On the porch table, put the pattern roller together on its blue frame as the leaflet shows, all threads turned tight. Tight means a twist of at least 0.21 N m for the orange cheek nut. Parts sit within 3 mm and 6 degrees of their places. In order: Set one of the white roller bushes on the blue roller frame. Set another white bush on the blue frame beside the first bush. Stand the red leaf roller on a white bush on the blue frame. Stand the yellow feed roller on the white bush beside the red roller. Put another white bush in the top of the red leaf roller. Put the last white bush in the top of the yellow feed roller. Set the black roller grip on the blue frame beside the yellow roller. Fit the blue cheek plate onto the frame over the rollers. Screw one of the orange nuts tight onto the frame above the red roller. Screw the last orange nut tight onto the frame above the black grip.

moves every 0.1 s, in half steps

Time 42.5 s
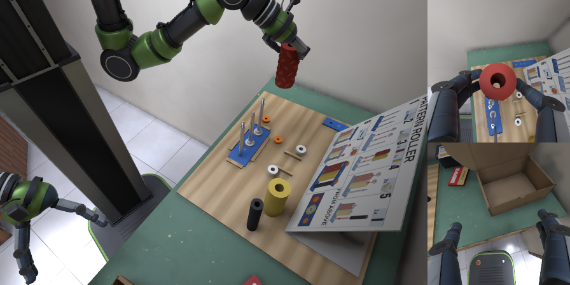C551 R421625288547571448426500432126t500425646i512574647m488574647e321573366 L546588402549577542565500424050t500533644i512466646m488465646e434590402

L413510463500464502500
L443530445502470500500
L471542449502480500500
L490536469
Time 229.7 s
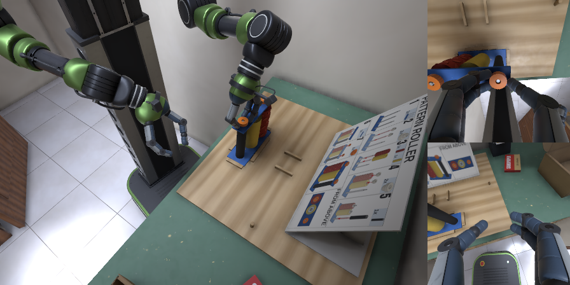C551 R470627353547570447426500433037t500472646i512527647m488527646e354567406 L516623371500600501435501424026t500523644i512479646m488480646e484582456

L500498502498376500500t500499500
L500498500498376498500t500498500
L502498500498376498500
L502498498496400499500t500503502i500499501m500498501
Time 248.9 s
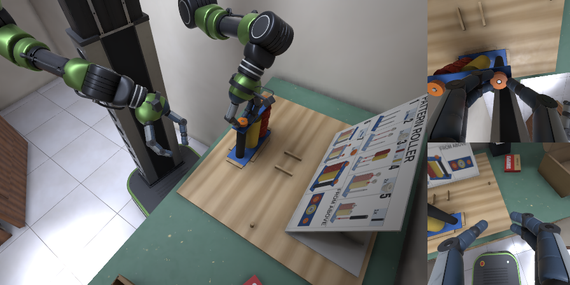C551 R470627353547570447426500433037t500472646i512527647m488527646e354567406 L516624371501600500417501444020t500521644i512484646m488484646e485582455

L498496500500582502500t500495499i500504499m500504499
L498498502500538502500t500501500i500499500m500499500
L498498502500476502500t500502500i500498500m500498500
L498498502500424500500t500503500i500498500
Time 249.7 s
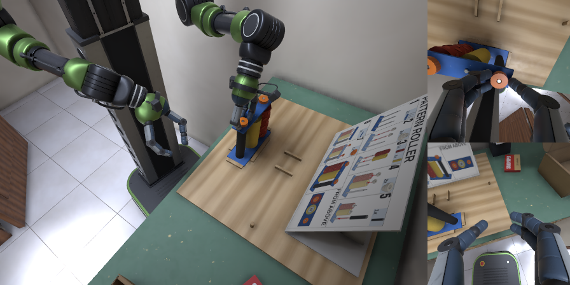C551 R470627353547570447426500433037t500472646i512527647m488527646e354567406 L516623371499600501458501409027t500524644i512480646m488481646e482582459

L500498500498376498500i500497500
L500498500498384498500t500503501i500503500m500502500
L500498500496420499500t500496499i500506499m500507499
Lt500485495i500513496m500514496
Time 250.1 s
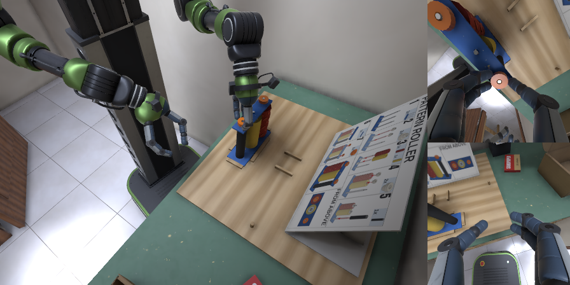C551 R469627353547570447426500433037t500472646i512527647m488527646e354567406 L516623371499600500517500402024t500523644i512482646m488482646e479582466

Lt500474489i500519492m500520492
L500498500500506498500t500474488i500520492m500520492
L500498502500540498500t500475489
L500498502500578500500t500476490
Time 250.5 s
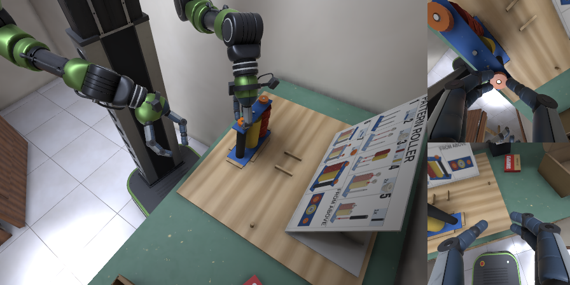C551 R470627353547570447426500433037t500472646i512527647m488527646e354567406 L516624371500600500507500400019t500521643i512484645m488485645e479582466

L498498502500606500500t500477490i500518493m500518493
L498498502500618500500t500478491m500517493
L498498502498622500500i500517493
L498498500498622502500t500479492i500516494m500516494
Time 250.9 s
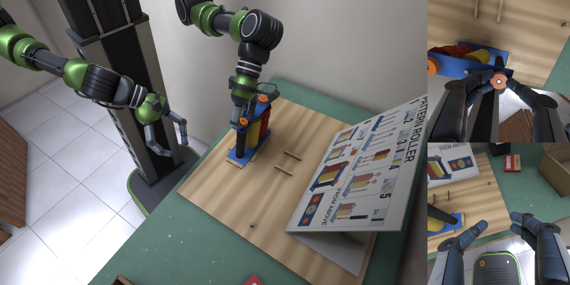C551 R470627353547570447426500433037t500472646i512527647m488527646e354567406 L516624371501600500442501418019t500521643i512484645m488485645e482582460

L498498500498622502500
L498498502500614502500t500480492m500515494
L498498502500582502500
Lt500481493i500516494
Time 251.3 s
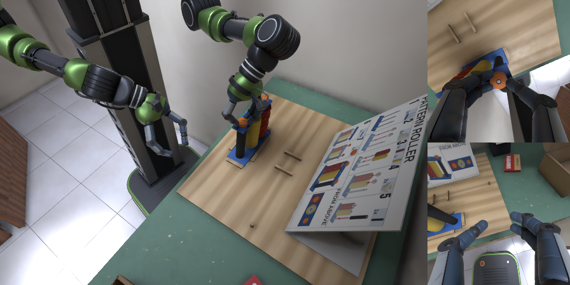C551 R470627352547570447426500433037t500472646i512527647m488527646e354567406 L516624371500600500406500466019t500520644i512484646m488484645e487582451

Lm500515494
hold
hold
Lt500487495i500511496m500511496
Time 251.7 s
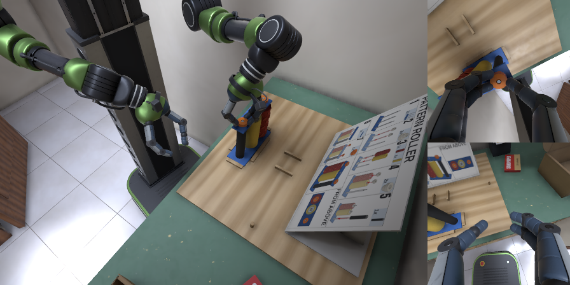C551 R470627353547570447426500433037t500472646i512527647m488527646e354567406 L516623371500600500405500468019t500520644i512483646m488484645e488582449

L498498502500494500500t500495499i500504499m500504499
L498500500500462500500t500501500i500499500m500499500
L498500500500422500500t500502500i500498500m500498500
L498500502500392500500t500503500i500498500m500498500
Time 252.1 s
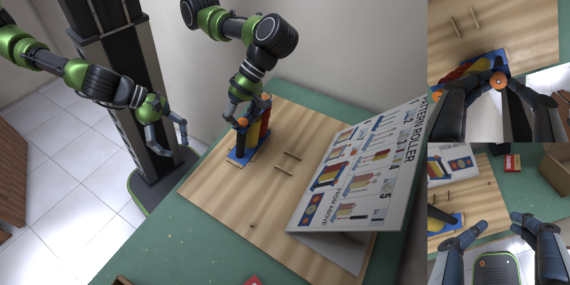C551 R470627352547570447426500433037t500472646i512527647m488527646e354567406 L516624371500600501417500444024t500523644i512481646m488481646e487582452

L498498502498380500500
L500498502498378498500i500499500
L500498500498378498500
L502498500498376498500t500498500i500499500m500499500
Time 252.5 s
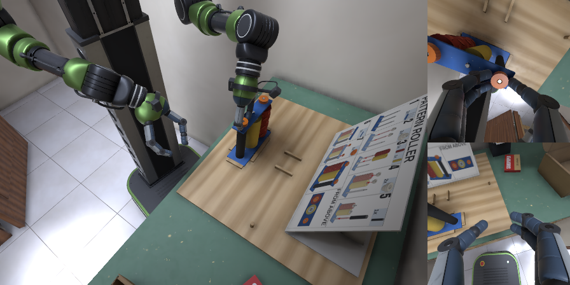C551 R469627353547570447426500433037t500472646i512527647m488527646e354567406 L516624372500600502475501403027t500525644i512480646m488481646e481582462

L502498498498384498500t500503501i500502500m500501500
L502498498496418499500t500495499i500504499m500504499
L500498500t500485495i500512496m500513496
L500498500498488498500t500474489i500519492m500520492
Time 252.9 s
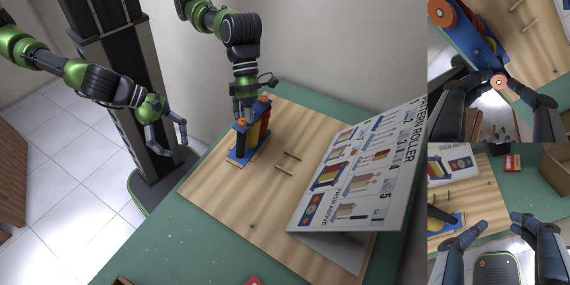C551 R470627353547570447426500433037t500472646i512527647m488527646e354567406 L516624371500600500520500402021t500522644i512483645m488483646e479582466

L500498500500506498500t500474488i500520492m500521491
L498498500500542500500i500520492m500521491
L498498502500580500500t500476490i500519493
L498496502500606500500t500477490i500518493m500520492
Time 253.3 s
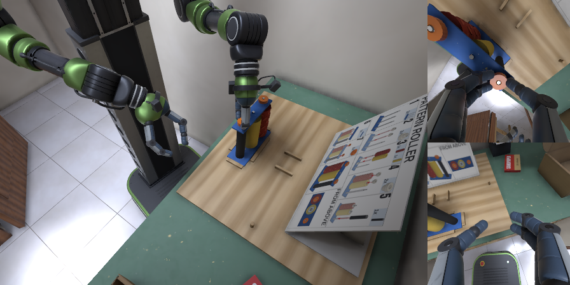C551 R470627353547570447426500433037t500472646i512527647m488527646e354567406 L516624371500600501492501400019t500521643i512485645m488483645e480582465

L498498502498618500500t500482493i500513495m500516494
L498498500498620500500t500483494i500512496m500515495
L498498502498622502500t500481493i500514495m500516494
L498498502500622502500t500486496i500510497m500512496
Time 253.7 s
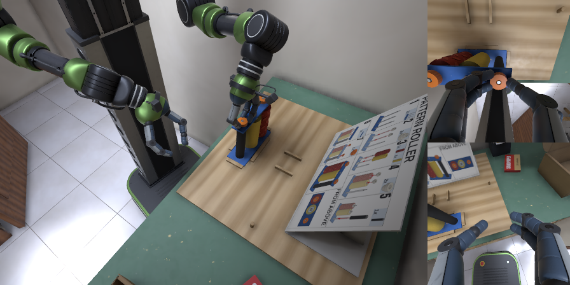C551 R470627353547570447426500433037t500472646i512527647m488527646e354567406 L516624371501600500428501430020t500521644i512484646m488483646e483582457

L498498502500614502500t500490497i500508497m500509497
L498498502500580502500t500496499i500503499m500503499
L498498502500536502500t500500499i500499500m500499500
L498498502500474502500t500502500i500498500m500498500
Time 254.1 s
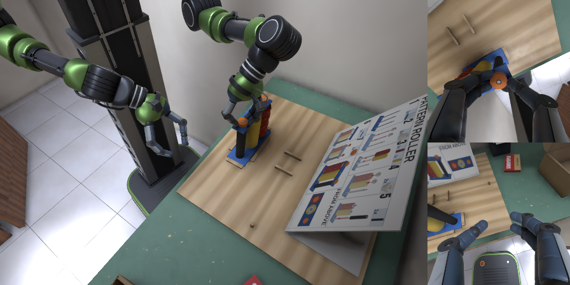C551 R470627352547570447426500433037t500472646i512527647m488527646e354567406 L516624371500600500406500466024t500523644i512482646m488482646e488582450

L498498502500424500500i500498500m500498500
L498498502500394500500t500501500
L498498500500382500500
L500498500498378500500
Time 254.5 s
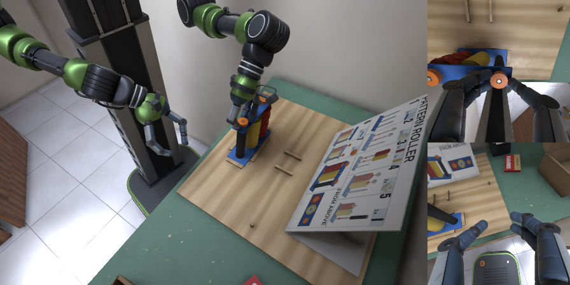C551 R470627353547570447426500433037t500472646i512527647m488527646e354567406 L516624371500600501442501418026t500524644i512480646m488480646e484582457

L500498500498376498500
L502498500498376498500
L502498500498384498500t500503502i500502501m500502501
L500498500496420499500t500495500i500504499m500504499
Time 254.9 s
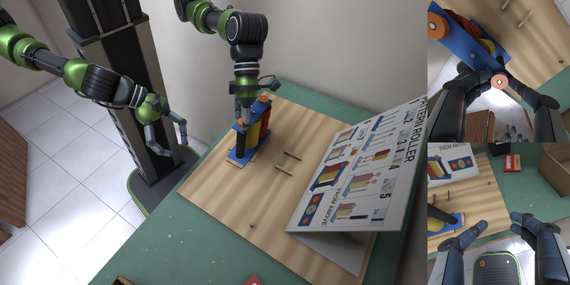C551 R469627353547570447426500433037t500472646i512527647m488527646e354567406 L516624371499600501509501400027t500526645i512481646m488481647e480582465

Lt500484495i500512496m500512496
Lt500473488i500520491m500521491
L500498500500504498500t500477490i500517493m500518493
L500498500500540498500t500479492
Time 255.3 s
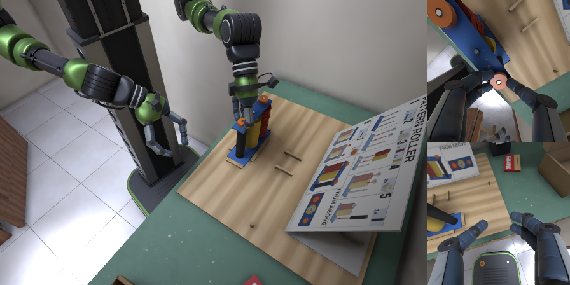C551 R470627353547570447426500433037t500472646i512527647m488527646e354567406 L516624371500600500517500401019t500521644i512484645m488484645e479582467

L498498502500578500500
L498498502500606500500t500480492
L498498500500618500500i500516494m500516494
L498498500498622500500
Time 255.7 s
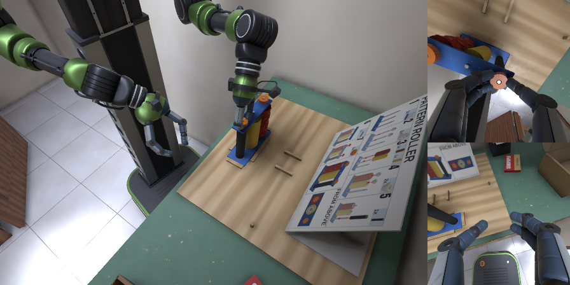C551 R470627353547570447426500433037t500472646i512527647m488527646e354567406 L516624371501600501458501409019t500521644i512484645m488484645e481582462

L498498500498622502500
L498498502498622502500t500481492i500515494m500515494
L498498502500614502500t500486495i500512496m500512496
L498496500500580502500t500495499i500504499m500504499
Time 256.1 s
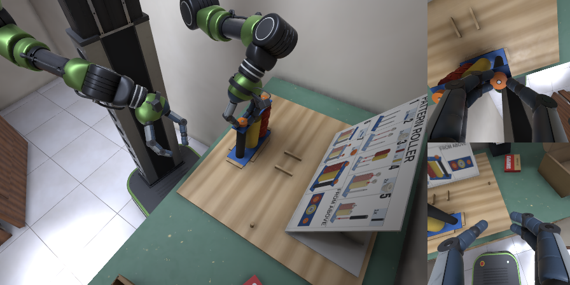C551 R470627353547570447426500433037t500472646i512527647m488527646e354567406 L516624371501600500409500458020t500521644i512484645m488484646e486582453

L498496500500536502500t500501500i500499500m500499500
L498498502500476500500t500502500i500498500m500498500
L498500502500424500500t500503500i500498500m500498500
L498500502500392500500
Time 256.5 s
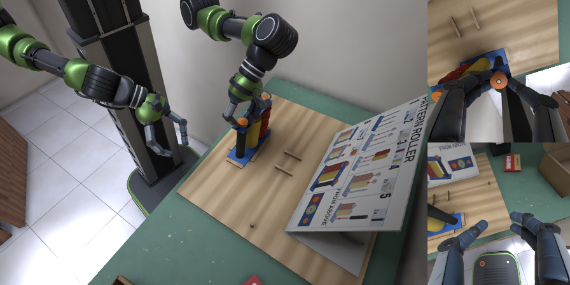C551 R470627353547570447426500433037t500472646i512527647m488527646e354567406 L516624371500600500417500444026t500524644i512481646m488481646e486582452

L498498500500380500500
L500498500498378500500t500499499i500500499
L500498500498376498500t500497499
L502498500498376498500t500498500
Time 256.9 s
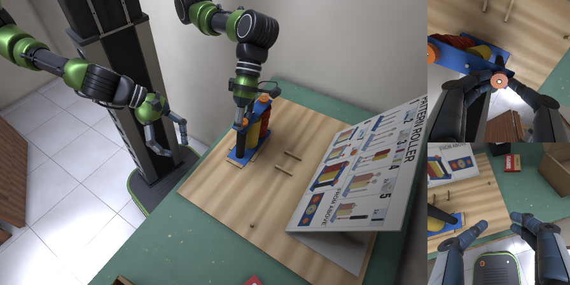C551 R470627353547570447426500433037t500472646i512527647m488527646e354567406 L516624371500600501476501403026t500523644i512481645m488481646e481582462

L502498500498384498500t500504502i500502501m500502500
L502498500496418499500t500497500i500502500m500504499
L500498500t500486495i500510497m500512496
Lt500474489i500518493m500520492
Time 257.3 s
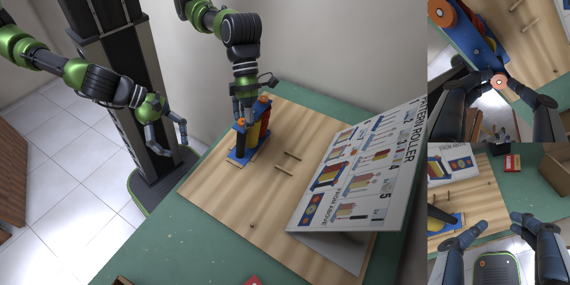C551 R470627353547570447426500433037t500472646i512527647m488527646e354567406 L516624371500600500520500402021t500522644i512483645m488484646e479582467

Lt500480492i500514495m500516494
Lt500483494i500513496m500515495
hold
hold
L500498502500540500500
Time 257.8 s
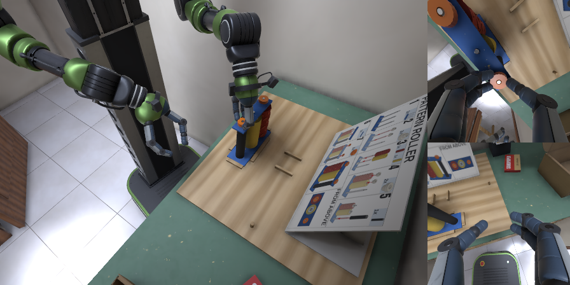C551 R470627353547570447426500433037t500472646i512527647m488527646e354567406 L516624371500600500519500402020t500521644i512484645m488484646e479582467

L498498502500582500500
L498498500500610500500
L498498500498620500500t500481493i500513495m500515494
L498498500498622500500
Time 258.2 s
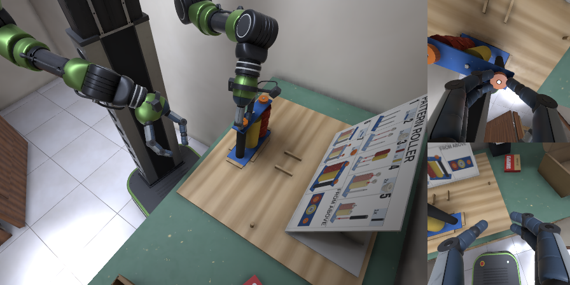C551 R470627353547570447426500433037t500472646i512527647m488527646e354567406 L516624371500600501458501409020t500521644i512484645m488484646e481582462

L498498502498622502500
L498498502500622502500
L498498502500614502500t500487495i500510496m500511496
L498498500500582502500t500495499i500503499m500504499
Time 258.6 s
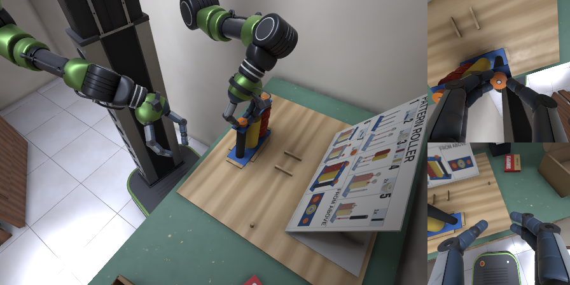C551 R470627352547570447426500433037t500472646i512527647m488527646e354567406 L516624371500600500409500458020t500521644i512483645m488484646e486582452

L498498500500536502500t500501500i500499500m500499500
L498498502500474500500t500502500i500498500m500498500
L498500502500424500500t500503500i500498500m500498500
L498500502500394500500
